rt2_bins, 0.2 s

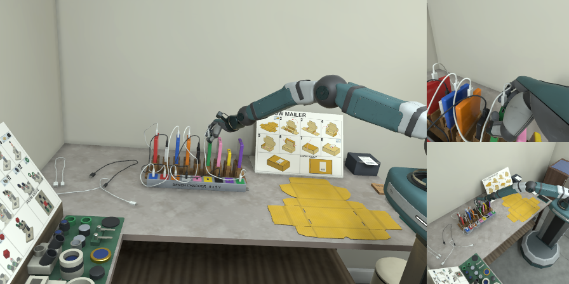R 593 -637 174, 56 -4 -83, 7 -99 10, 13, tips 17 28 107, 17 69 108, 6 44 75. Base. Camera 695 742 707, -9 -93 -37, -99 6 10

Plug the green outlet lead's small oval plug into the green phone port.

0 124 123 129 128 130 126 221 128 128 128 128 128 128 128 128 128 128 128 128
